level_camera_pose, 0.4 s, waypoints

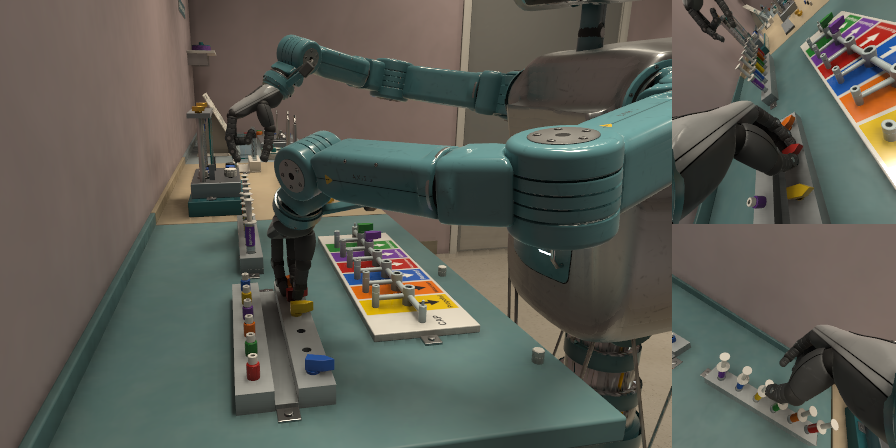R -162 141 1016, 5 97 -24, -98 0 -20, 21, tips 15 22 124, 15 72 125, 6 44 74. L -62 293 723, 0 100 0, 46 0 -89, 10, tips 15 -32 124, 24 -57 126, 6 -59 126. Base. Camera 335, 0 26 96, 100 0 0
R459535504505597476402500480021t500500500i500500500m500500500 L485573431500600500546500411010t500500500i500500500m500500500 B500500500

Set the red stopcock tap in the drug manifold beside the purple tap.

L485573431500600500546500411000t501487496i498506498m500506498
